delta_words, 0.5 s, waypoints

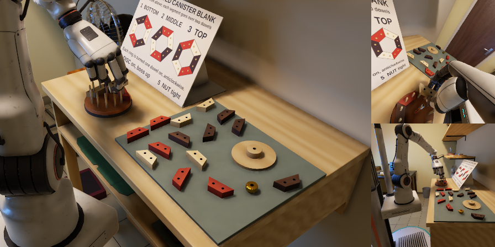R -206 554 996, 12 99 12, 75 -1 -66, 21, tips 21 46 176, 34 88 178, 9 89 177, -15 61 79, -31 60 72. Base. Camera 661, 1 57 82, 100 -2 0

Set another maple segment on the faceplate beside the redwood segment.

R down 11 away 2 close 15t501513496i499493498m500495498r500501500l501499500
